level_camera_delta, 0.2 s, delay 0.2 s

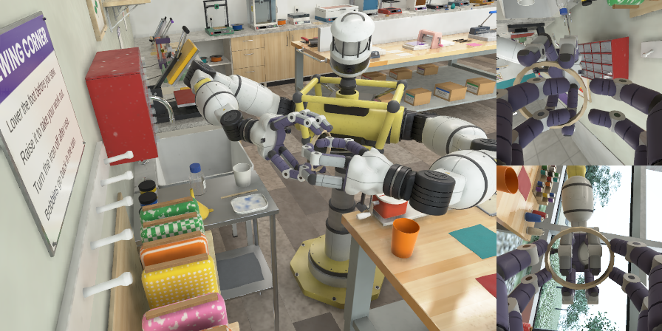R 175 506 964, 76 1 -65, 12 -98 13, 106, tips 30 -67 234, 29 65 235, -29 68 235, -29 -65 235. L 145 496 925, -75 0 66, -65 -17 -74, 30, tips 30 28 211, 29 -28 211, -29 -28 211, -29 28 211. Camera 1768, -3 49 87, 100 6 0

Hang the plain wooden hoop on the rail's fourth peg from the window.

R500500500500500500485t500508499i500488499m500486499r500512499 L505500495500500500501t500500500i500499500m500500500r500500500
